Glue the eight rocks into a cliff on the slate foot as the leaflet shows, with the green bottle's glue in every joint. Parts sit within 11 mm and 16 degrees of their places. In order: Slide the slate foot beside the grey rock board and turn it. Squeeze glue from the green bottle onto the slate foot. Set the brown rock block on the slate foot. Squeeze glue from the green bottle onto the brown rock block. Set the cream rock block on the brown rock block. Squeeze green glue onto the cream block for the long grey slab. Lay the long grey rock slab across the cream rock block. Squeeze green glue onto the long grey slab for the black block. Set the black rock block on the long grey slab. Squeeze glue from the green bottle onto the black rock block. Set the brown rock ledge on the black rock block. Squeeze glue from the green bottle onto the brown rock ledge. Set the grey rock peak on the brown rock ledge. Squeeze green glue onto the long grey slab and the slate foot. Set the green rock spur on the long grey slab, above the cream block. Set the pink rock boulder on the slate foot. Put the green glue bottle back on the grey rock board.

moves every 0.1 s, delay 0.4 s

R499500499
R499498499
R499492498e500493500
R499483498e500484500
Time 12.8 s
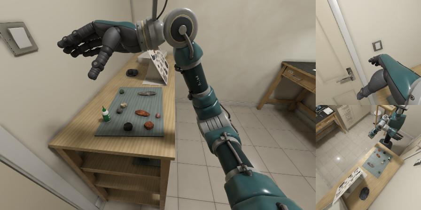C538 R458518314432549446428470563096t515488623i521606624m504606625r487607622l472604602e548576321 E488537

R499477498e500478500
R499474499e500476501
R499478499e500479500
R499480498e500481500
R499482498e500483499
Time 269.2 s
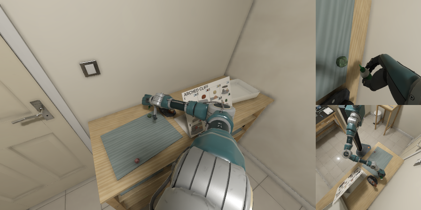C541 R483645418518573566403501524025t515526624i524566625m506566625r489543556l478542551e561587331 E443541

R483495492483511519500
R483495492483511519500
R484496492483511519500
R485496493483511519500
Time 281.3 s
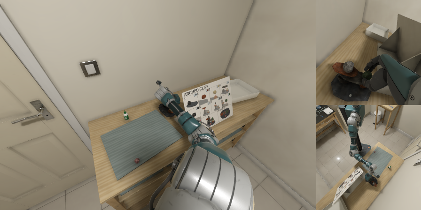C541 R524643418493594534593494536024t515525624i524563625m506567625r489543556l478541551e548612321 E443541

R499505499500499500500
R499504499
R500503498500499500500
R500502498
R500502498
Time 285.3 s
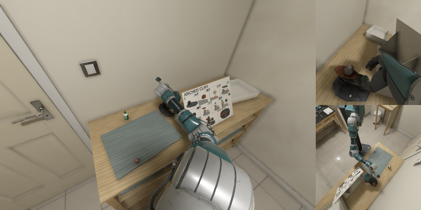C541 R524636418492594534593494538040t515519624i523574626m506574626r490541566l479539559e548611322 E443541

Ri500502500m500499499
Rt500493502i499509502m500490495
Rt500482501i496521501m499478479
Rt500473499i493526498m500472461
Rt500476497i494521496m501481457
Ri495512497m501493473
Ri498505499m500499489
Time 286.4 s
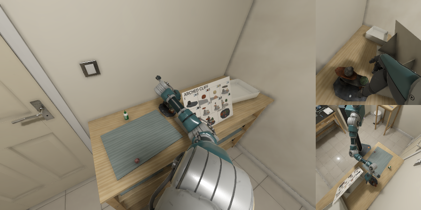C541 R524635418492594533593494537069t515490623i516605624m506544578r490541566l479539559e548610323 E443541

R491496483500488492500t500513502i500492502
R486499472500482489500t500515500i500489502e522500488
R481504464500478486500t500512496i500488500e526499485
R478507461500477485500t500509491i500494499e525498485
R477508460499477485500t501511484i500497498
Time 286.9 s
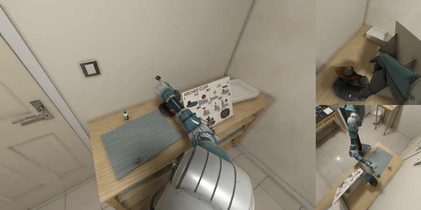C541 R523635417493594533591492540070t515489623i515606624m506544574r490541566l479539559e549610322 E443541

R477509460499476485500t501509486i500494490
R477509460499476484500t500505492i500489483e519491492
R478509460498476484500t500504497i501490484e517487497
R478509461498477485500t500501499i500497497e515487500
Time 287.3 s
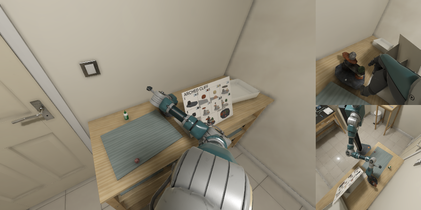C541 R516636403502595533572476565045t515507621i515590626m506544574r490541566l479539559e559610316 E443541

R479509462498477485500t501506498i500500504m500500499r500500499l500500499e512487502
R479509462498476485500t500501499i500497497m500500501r500499500l500500501e509486504
R479509462498476485500t500504499i500497496m500500499r500500499l500500499e506487505
R479509463498476485500t500505499i501494496m500500497r500500497l500501498e503488507
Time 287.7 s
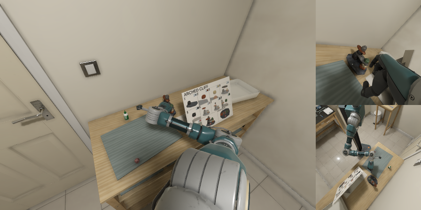C541 R507640386513593534538464585030t516516608i516578610m506544574r490541566l479539559e567607313 E443541

R480509464498476485500t501509498i502491495l501500497e501488508
R481509465498476486500t500497501i500501499m500500501r500500501l501500501e500489509
R481509465497476486500m500500503l500500502e498491509
R481509465497476486500l500500502e497494508
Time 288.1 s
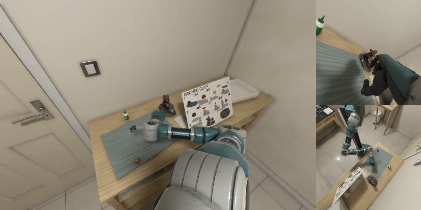C541 R498644370521590538497462592025t516519606i516575609m506544574r490540566l479539559e571601315 E443541

R482509466498476487500l500500501e496495507
R482510465498475487500t500499500
R481510464497475487500
R480510462497475488500
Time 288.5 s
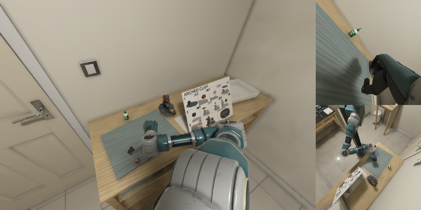C541 R490648356526586544457470585023t517521606i516574607m506543573r490540565l479539559e570598319 E443541

R479511460496476489500
R479512460497478490500
R482510466498484493500
R487508474498490496500
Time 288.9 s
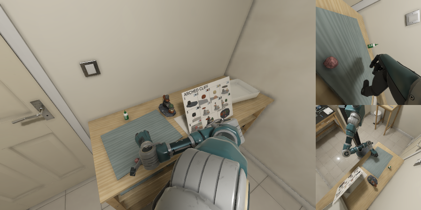C541 R482652341526582551424484563026t516518607i516576608m506544574r490540566l479539560e568598320 E443541

R493504485
hold
R500500499500500500500
hold
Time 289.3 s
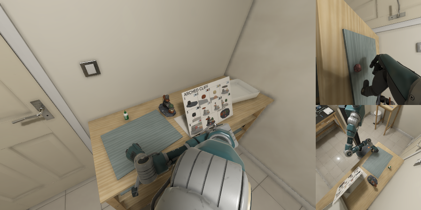C541 R474656325521580556407498537026t516518607i516576608m506544574r490540566l479539560e563605318 E443541

hold
R500501499
R499502500
R498503500
R498503500
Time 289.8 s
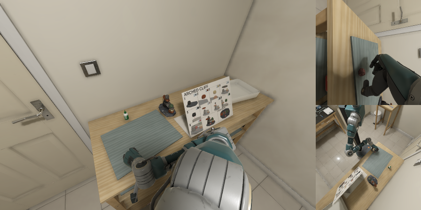C541 R472657322520581556406500533026t516518607i516576608m506544574r490540566l479539560e562608317 E443541

R499504499
R500504499
R500504499
R500504499
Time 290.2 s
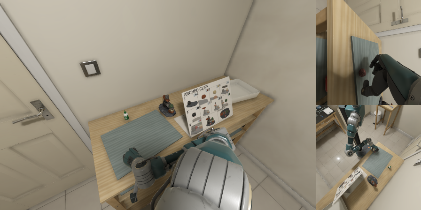C541 R471658322520581556406500533026t516518607i516576608m506544574r490540566l479539560e562608317 E443541

R500505499
R500505499t500503500i500497500
R500505499t500502499i500498499
R500505499t500505499i501495499m500500498r500500498l500500498
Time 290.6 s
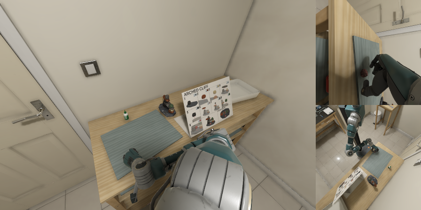C541 R471660322520581556406500533026t516518607i516576608m506544574r490540566l479539560e562609316 E443541

R500505499t500499500i500499500m500500499r500499500l501500500
R500504499t500501500i500497500r500500499
R500504499t500499500i500500501m500500501r500500501l500500501e500498502
R500504499i500498500e500498502
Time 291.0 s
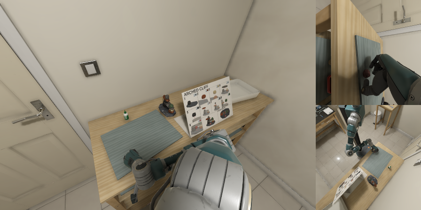C541 R471663322520581555406500534023t517520606i516574607m506544574r490540566l479539559e562609316 E443541

R500503499t500501500i500501500e500498502
R500500499t500501500e501498501
hold
Ri500502501
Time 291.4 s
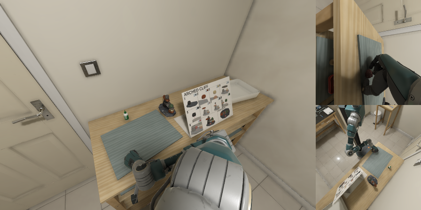C541 R471665322520581556406500533021t516521606i517571607m506544574r490540565l479539559e562610315 E443541

Ri500501501
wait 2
R500500499t500501500i500500501
Rt501504500i501495500
hold
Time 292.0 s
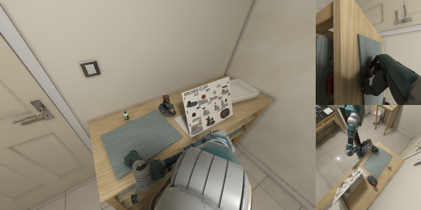C541 R471665322520581556406500533021t516522606i517572608m506544574r490540566l478539559e561610316 E443541

Rt501504500i501495500
Ri500495500
Ri500495500
Rt500502500i500495500
Rt500503500i501495500
Rt500500499i500499499
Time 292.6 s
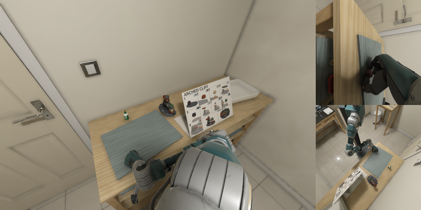C541 R471665322520581556406500533014t517526606i518567608m506544574r490540566l478539559e561610316 E443541

Rt500503498i501496498m500500498r500500498l501500498
Rt500506497i501494496m500500497r500500497
Rt501505498i501495498m500500497l501501497
Rt500502499i500497499m500500497r500500497
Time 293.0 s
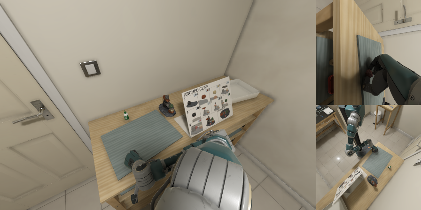C541 R471665322520581556406500534011t517528607i518564608m506544574r490540566l478539559e561610316 E443541

Rt500500499i500498500m500500497r500500497l501500498
Rm500500497l500500498
Rm500500497r500500497l500500498
R500491499t500502499i500496499m500500497r500501498l500501498
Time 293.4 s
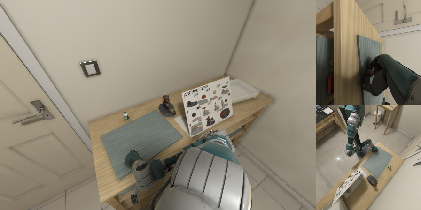C541 R471665322520581556406500533010t517529606i518564607m506544571r490540563l479540557e561610316 E443541

R500479500r500501498
R505477515502503498500r500501499l500501499
R512484534503505495500
R517492548504508494500
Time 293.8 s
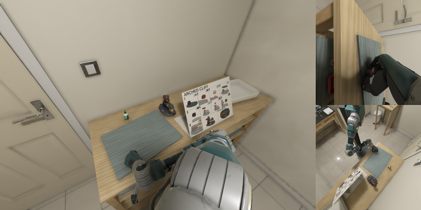C541 R471665322520581555406500533011t517528606i518564607m506544567r490540560l479540554e561610316 E443541

R520497554504509494500
R521499555503510495500t500502499m500501499r500501499
R521499555503511496500e503471517
R521499555502511498500t500503499i501495499l500500499e502473514
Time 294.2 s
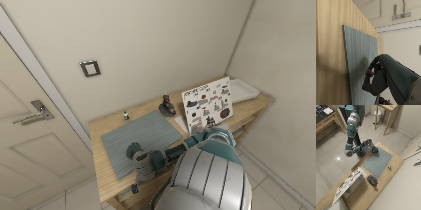C541 R475657332526578557408503538010t518529606i518564607m506544566r490541559l478541553e562604320 E443541

R522499556501512499500t500502499i501496499e502477511
R522499555500513500500t500503498i501495498m500500499
R522499556500513501500t500504498r499501499
R522498556500512503500t500505497i501494497m500500499l500501499
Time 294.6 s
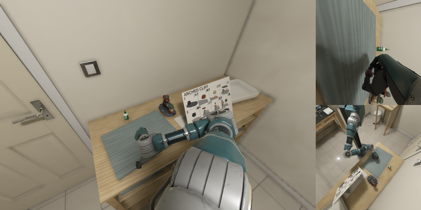C541 R484657356540573555415508552010t518529606i518564608m506545565r490542558l478541553e564593327 E443541

R522498555500513504500t500506497i501493497m500500499r500501498
R523499555500513505500t500507497i501492497
R523500556500512506500
R522502553500510505500
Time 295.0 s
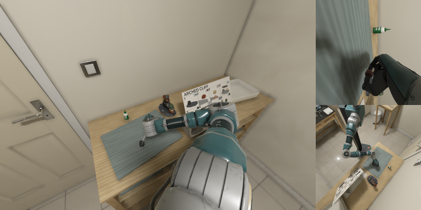C541 R494657381549574546426508567010t518529607i518563608m506545564r490542557l478541552e564585331 E443541

R521504550500508505500
R517505540500505504500
R512505528500503502500
R507503515
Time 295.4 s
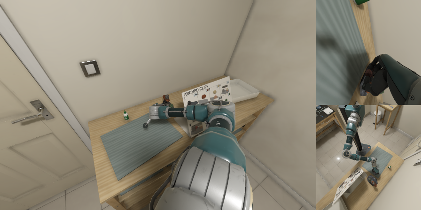C541 R504657405551578535440503580010t518529607i518563608m506545563r490543556l478542551e562584332 E443541

R502501504501500500500i501493497
Rt500504497i501495498
R500499498t500502498i501497499
Rm500500501r500500501
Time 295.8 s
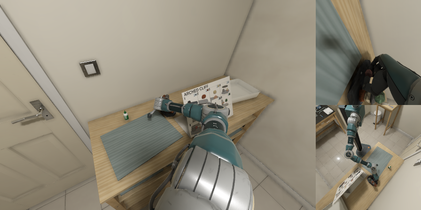C541 R510659421550581530446502584010t518529607i518563608m506545563r490543556l478542551e557589332 E443541

R501501498l501499501
R501503497r500499502
R501504497500499500500
R501503497
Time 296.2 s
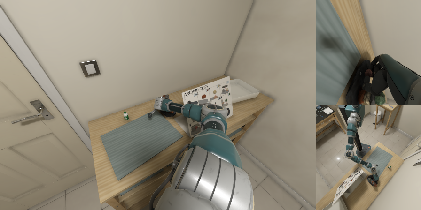C541 R510659422550581531446501584010t518529607i518564608m506545563r490543556l478542551e556590332 E443541

R501503497
R500504497500499500500
R500503497
R500502498
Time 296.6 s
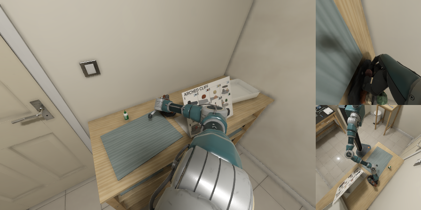C541 R511661421550581532445501584010t518529607i518564608m506545564r490542558l478541552e557591332 E443541

R500502498
R500502498
R501502498
R501502499
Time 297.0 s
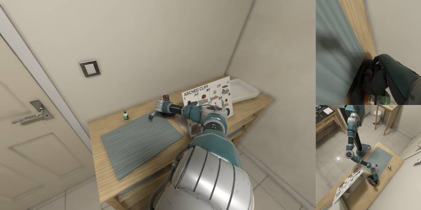C541 R511663421550581532444501583010t518529607i518564608m506545564r490542558l478541552e557591331 E443541

R500499499t500503498i500496498m500500501
Rt500504498i500495498m501500500r499501499
Rm500500499l500501499
Rr500501498
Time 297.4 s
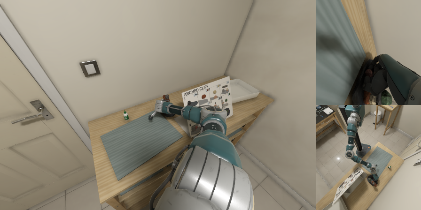C541 R511664421550581532444501583010t518529606i518564608m506545564r490542558l478541552e556592331 E443541

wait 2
R501499498t500503498
Rt500502499i500498499
Rt500499500i500499500
Ri500501500
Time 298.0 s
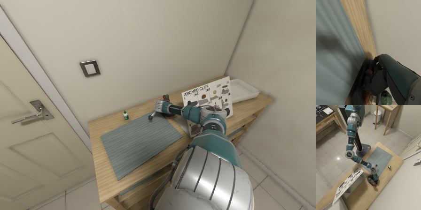C541 R510664421550581532444501583010t518529607i518564608m506545563r490543556l478542551e556592331 E443541

R501499499t500498500i500502500
Rt500497500i500502500
Rt500496500i500503500
Rt499495500i499506500m500499504r500499502l500500502
Rt499497500i499506500m500499507r500498506l501498505
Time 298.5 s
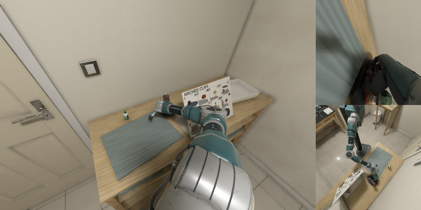C541 R511664421550581532444501583011t518528607i517565608m506545563r490543556l478542551e556592331 E443541

Ri499504500m500499507r500499504l500499503
Ri500501500m500500506r500499502l501498505
Ri500499500m500500504r500498504l500499504
Rm500500503
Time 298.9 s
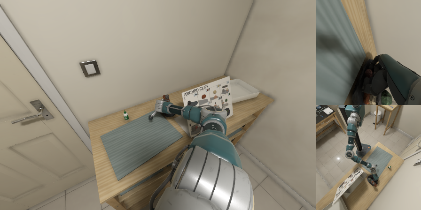C541 R511664421550581532444501583017t518524606i517568608m506544564r490543556l478542551e556592331 E443541

hold
Rr500500502l501500501
hold
R500492498r500501501
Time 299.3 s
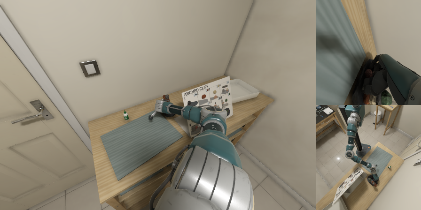C541 R511664421550581532444501583020t517523606i517572608m506543573r490541562l479539557e556592331 E443541

R500481498
R491474496
R477475492
R470482489
R471489490
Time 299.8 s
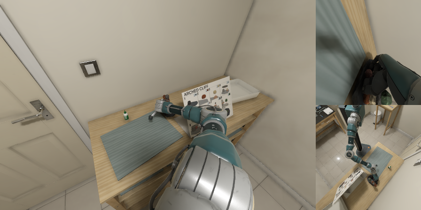C541 R511663421550581532444501583020t517523607i517571608m506543574r490540566l479539559e557591331 E443541

R480494493
hold
R499499498
hold
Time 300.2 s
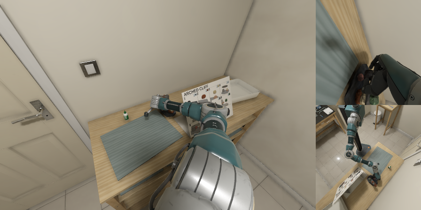C541 R503653418550581532444501583020t517523606i517571608m506543574r490540566l479539559e555589333 E443541

hold
Rt500499501i500501502m500500501
Rt501494509i500509511m499502513
Rt501482517i502522517m498512535
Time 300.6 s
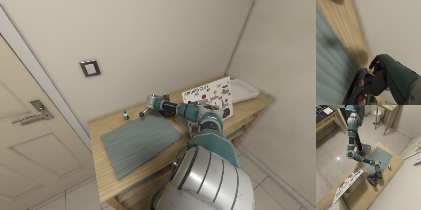C541 R498652417550581532444501583020t517523606i517571608m506543574r490540566l479539559e553592333 E443541

Rt501471515i503530513m499542547
Rt498473507i505524504m501555535
Ri506511499m502549515
Rt498493499m502527502
hold
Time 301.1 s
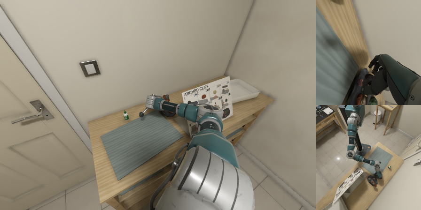C541 R497652417550581532444501583033t518516616i516582620m505545590r490540566l479539559e553592333 E443541

Ri501504499
Rm500501500
R500498498500500502500t500503501i500499500m500496500
R496493497497501508500t500508501i500492500m500491500
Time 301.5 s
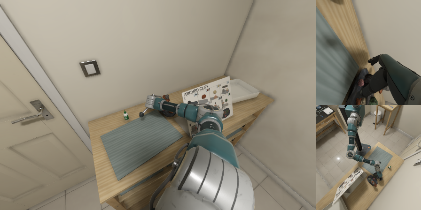C541 R497652417550581532444501583096t516489623i523602626m506603625r490540566l479539559e553592333 E443541

R491488495495502514500t500511501i500489500m500488500
R484487493493503520500t499512500m500488500
R479489492491504524500t499511500i500492499m500488500
R477490492490504525500t500512500i500488500m500488500
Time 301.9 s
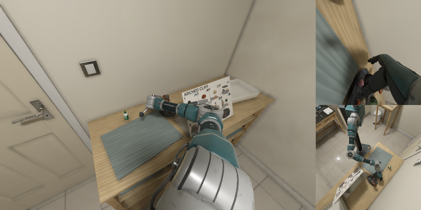C541 R497652417549581532444501583096t515489623i524603625m507605625r490540566l479539559e553592333 E443541

R477491492490504525500t500504500i500498500m500499500
R478492491490504525500t500508500i500497500m500498500r500500499l500500499
R480492491490504526500t500503500i500496500m500496500r500500501l500499500
R481493492490505526500t500504500i500495500m500495500r500500501
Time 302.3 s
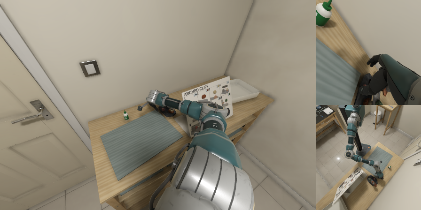C541 R490648414526594521449495586073t515503624i523591625m506590625r490540566l479539559e556589333 E443541

R482494493490505525500t500501500i500499500m500499500l500500501e501510494
R483494493490504525500t500507500i500497500m500498500r500500499l500501499e500512493
R484494493491504525500t500501500i500499500r499500500l500501500
R485496492491504525500t500504500i500497500m500496500r500500499
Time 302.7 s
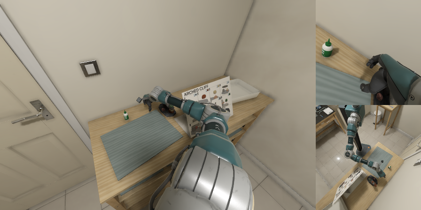C541 R479645410490599505457491590058t515512624i523584625m506584625r490540565l479539559e558591331 E443541

R486499492490504525500t500498500i501500500m500499500r500500501l500500501
R485502493490505525500t500498500
R484508493490505525500i500501500m500501500
R484516493491504525500
